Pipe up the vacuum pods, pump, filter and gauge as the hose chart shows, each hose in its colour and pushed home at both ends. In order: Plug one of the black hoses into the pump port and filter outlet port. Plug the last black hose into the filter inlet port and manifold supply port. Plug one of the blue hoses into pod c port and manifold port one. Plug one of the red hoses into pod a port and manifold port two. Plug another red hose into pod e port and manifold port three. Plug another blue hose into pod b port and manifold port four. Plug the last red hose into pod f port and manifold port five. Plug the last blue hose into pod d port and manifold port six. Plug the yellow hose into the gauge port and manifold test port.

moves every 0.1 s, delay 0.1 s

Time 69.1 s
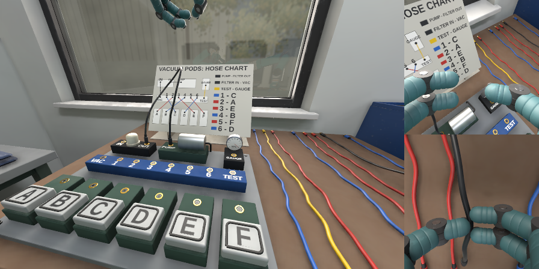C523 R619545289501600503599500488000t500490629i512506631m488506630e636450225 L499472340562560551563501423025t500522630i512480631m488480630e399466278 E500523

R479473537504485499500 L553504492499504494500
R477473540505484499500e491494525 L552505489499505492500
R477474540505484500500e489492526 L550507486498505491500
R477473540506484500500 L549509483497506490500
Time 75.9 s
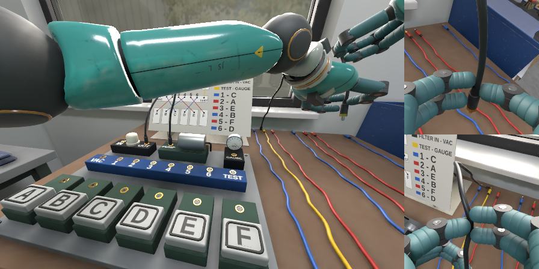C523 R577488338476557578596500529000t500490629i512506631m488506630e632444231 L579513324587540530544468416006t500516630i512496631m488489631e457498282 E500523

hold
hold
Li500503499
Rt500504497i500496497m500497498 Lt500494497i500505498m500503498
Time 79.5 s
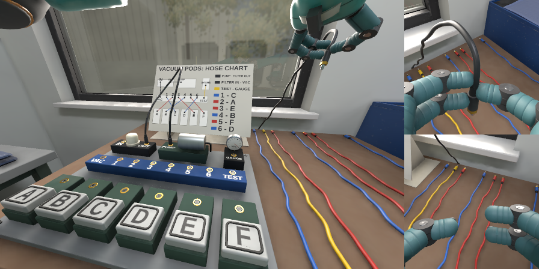C523 R611506313483550585597494523025t500478629i512521631m488521630e636448197 L566487330569550553561501421003t500512629i512494631m488491630e454477288 E500523

R507508494500497501500 L496492502503498502500
R507509494501497501500 L496492502503498502500
R506509495501497501500 L496492502502498502500
R506508495500497501500e496486509 L496492502502498502500
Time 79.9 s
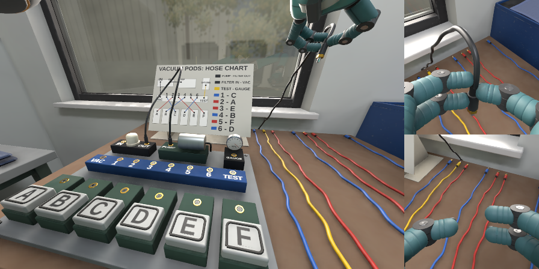C523 R614510310479549584596495527025t500478629i512521631m488521630e635445197 L564484331565550557563506423003t500512629i512494632m488491630e454474288 E500523

R508513491501494502500 L494488503504497503500
R516525483502489504500 L488480506507494506500
R518529480501488504500 L484474509510492509500
R512519486500492503500 L483470510511491510500
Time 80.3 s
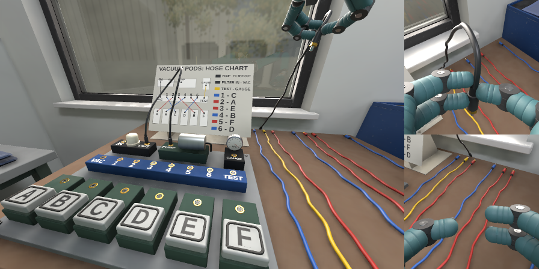C523 R619518305467547582592498538025t500478629i512521631m488521630e634441201 L560477334558549565567516428003t500512629i512494632m488491630e454469288 E500523

L483471511511490509500
L483471510511490509500e505479498
L485473509510492508500e505482497
L488476507508493506500
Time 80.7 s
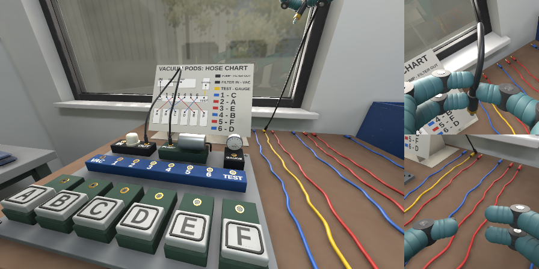C523 R621520303462546580590500543025t500478629i512521631m488521630e635442203 L552464339541544580573536442003t500512629i512494632m488491630e455458287 E500523

L491476505506495504500
L494482504503497503500
L497483502502498502500
L499484501
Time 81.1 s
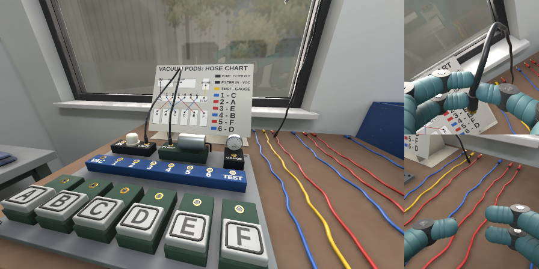C523 R621521303462546580590500543025t500478629i512521631m488521630e635442203 L548455341533540585574545450003t500512629i512494632m488491630e456452286 E500523

L500485500
L500484500
L500487500
L500493499
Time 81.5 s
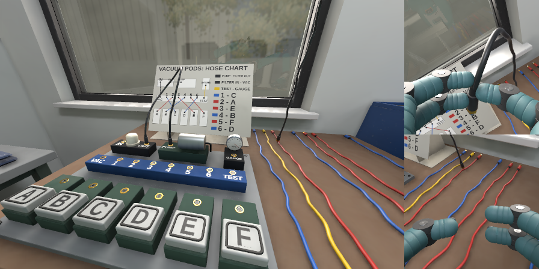C523 R621520303462546580590500543025t500478629i512521631m488521630e635442203 L548449341533540586574546451003t500512629i512494632m488491630e457447285 E500523

hold
hold
hold
hold
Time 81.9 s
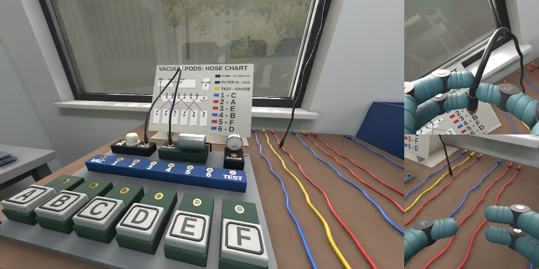C523 R621520303462546580590500543025t500478629i512521631m488521630e635442203 L548448341533540586574546451003t500512629i512494632m488491630e458446284 E500523

hold
hold
hold
hold
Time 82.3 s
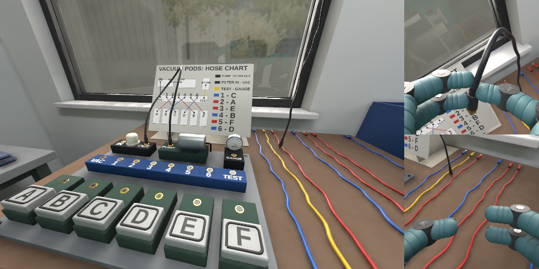C523 R621520303462546580590500543025t500478629i512521631m488521630e635442203 L548448341533540586574546451003t500512629i512494632m488491630e457446284 E500523

hold
hold
R487511515502498502500
R474522530505496504500
